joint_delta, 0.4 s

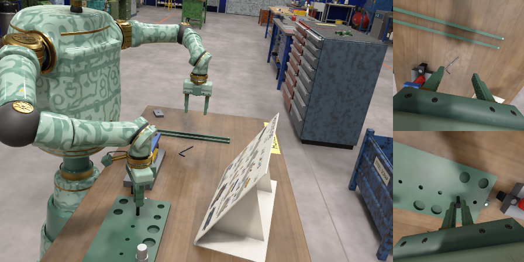R joints 76 52 -96 111 99 -90 44, 402 -239 65, 0 0 -100, -69 72 0, 13. L joints 94 62 -100 122 114 -97 14, 382 269 164, 1 -1 -100, 97 25 0, 66. Torso joints 421. Base. Camera 786 -957 663, -28 87 -42, 94 34 9

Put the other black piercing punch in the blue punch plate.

R583516511553602425551488
